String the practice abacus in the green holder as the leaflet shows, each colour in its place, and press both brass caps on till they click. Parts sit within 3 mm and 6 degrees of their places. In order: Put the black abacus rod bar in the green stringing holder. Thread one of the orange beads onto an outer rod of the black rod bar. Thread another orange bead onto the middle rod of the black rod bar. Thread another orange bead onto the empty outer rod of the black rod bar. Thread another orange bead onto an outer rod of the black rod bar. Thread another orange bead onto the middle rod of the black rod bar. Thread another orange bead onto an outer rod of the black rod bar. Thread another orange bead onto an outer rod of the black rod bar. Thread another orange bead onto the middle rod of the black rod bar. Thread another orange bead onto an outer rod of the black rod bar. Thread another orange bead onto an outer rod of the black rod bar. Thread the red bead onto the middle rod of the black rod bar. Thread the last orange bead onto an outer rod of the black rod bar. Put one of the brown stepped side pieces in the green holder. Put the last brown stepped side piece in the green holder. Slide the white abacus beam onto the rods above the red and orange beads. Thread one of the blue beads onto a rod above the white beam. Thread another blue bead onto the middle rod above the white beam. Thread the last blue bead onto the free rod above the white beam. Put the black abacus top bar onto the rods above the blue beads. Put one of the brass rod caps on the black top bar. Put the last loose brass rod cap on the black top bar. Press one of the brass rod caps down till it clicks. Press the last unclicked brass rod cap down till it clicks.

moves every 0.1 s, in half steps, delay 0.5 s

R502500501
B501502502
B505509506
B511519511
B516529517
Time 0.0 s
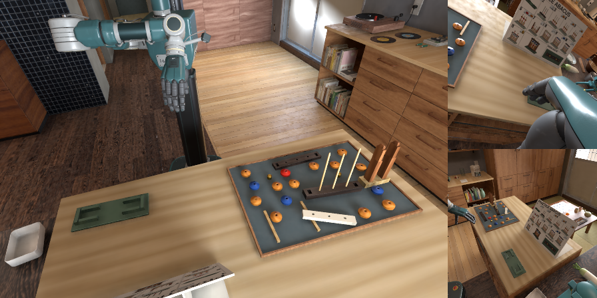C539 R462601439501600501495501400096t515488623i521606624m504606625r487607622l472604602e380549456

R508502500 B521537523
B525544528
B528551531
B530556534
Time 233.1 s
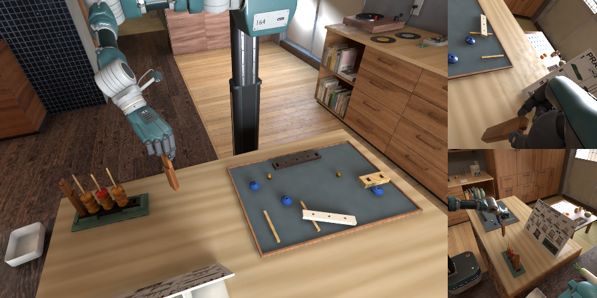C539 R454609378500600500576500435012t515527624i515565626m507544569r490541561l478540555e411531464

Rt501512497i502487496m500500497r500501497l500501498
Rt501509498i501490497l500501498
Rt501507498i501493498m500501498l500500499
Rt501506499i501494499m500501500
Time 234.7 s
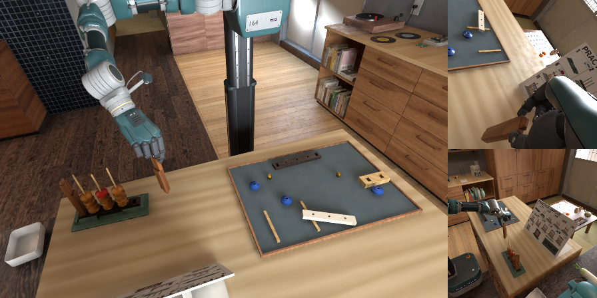C539 R449609376500600500576500435012t515527624i515565626m507544568r490541561l478540555e405531462

Rm500500497e498526507
Rl500501498e498530507
Rm500501498r499501498e498534507
R501496504e498536507
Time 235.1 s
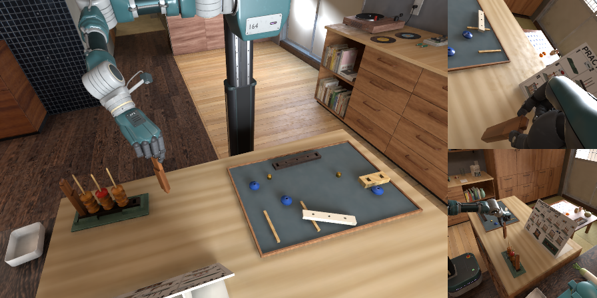C539 R449609376500600500576500435011t515528624i515564625m507544568r490542560l478540554e405534463

Rt501512497i501488497e498534507
Re499532504
Ri501489497e501532504
Rt501511497e499534502
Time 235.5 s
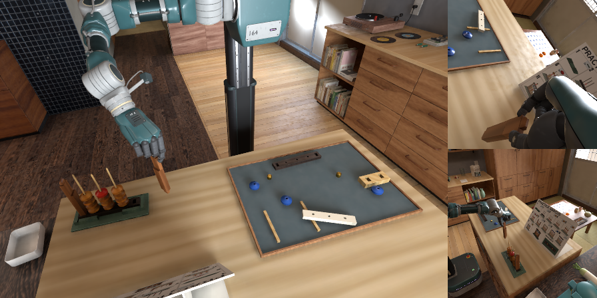C539 R449609376500600500576500435011t515528624i516564625m507544564r490542557l478541552e405539465

Rt501509498i502491498e501534504
Ri501492498e501534502
Rt500507498e501536502
R503498503i501492498m500500501r500500501e500538500
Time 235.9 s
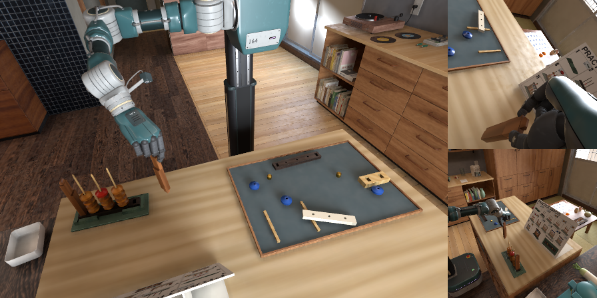C539 R449609376500600500576500435011t515528624i515564625m507545563r490543556l478542551e404546467

Rt500506499i501493498m500500502l501499501e500538500
Ri501494498r500499502l501499502e500538500
R501498504t501508499i501493498e499538498
Rt501509498i501492498e502538499
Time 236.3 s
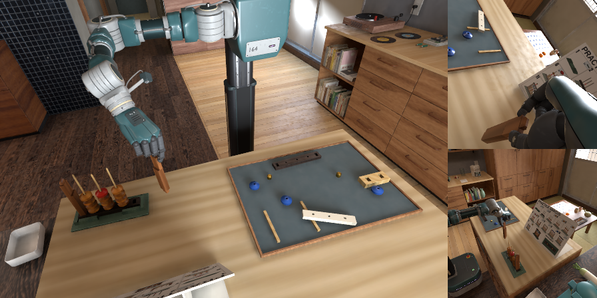C539 R449609376500600500576500435012t515528624i515564626m507545563r490543556l478542551e404553467

Rt501510498i501490498r500501499l500500499e501538496
Ri501491498m500500499l500501499e501540496
Rt501509498r500501498e501540496
Rt501507498i501493498r500500499e500538494
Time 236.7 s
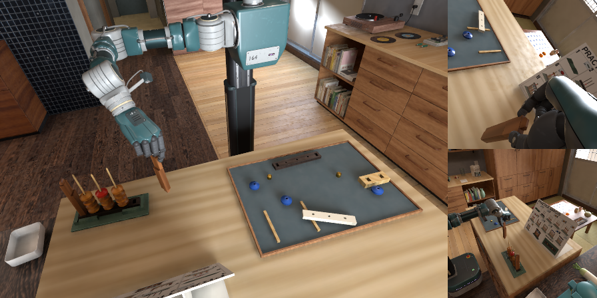C539 R449609376500600500576500435012t515527624i515564625m507545564r490543557l478541552e404561468

Rt501505499i501494499m500500501r500500501l501500500e500536494
Rt501504499i501495499m500500502r500499502l501499501e503534495
Rt500504499m500500503r500499503l501499502e502534493
Rt500503499i501496499m500499503l500499503e502536493
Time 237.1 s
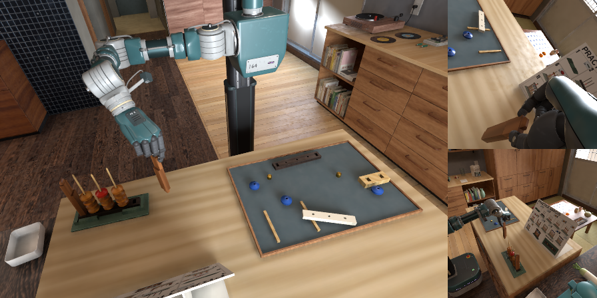C539 R449609376500600500576500435011t515528625i515564626m507545564r490543557l478541552e404569467

R501498504i500496499m500499503r500499503e502536491
Rm500500503l500499502e502536491
R503498503t500506499i500494498e503536489
R503500503t500509498i501492497m500501500r500500499l501500499e503536489
